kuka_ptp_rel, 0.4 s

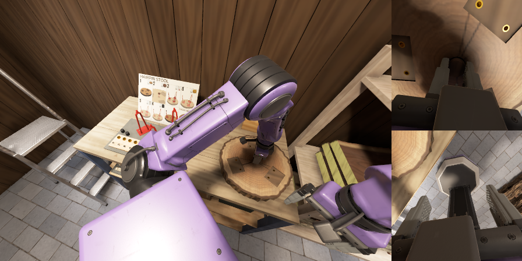R joints 139 27 66 119 104 87 -129, 356 -44 277, 0 0 -100, 0 -100 0, 94. L joints 132 -12 -1 97 35 -38 -58, 528 181 68, 5 -8 -100, -82 -57 0, 26. Torso joints 791. Base. Head 58 49. Camera 92 66 664, 35 56 -75, 85 -53 0

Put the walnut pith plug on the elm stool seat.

L: PTP_REL {A1 -0.47, A2 0.10, A3 -0.01, A4 -0.10, A5 -0.08, A6 0.43, A7 -0.24}
L: GRIP(0.4)
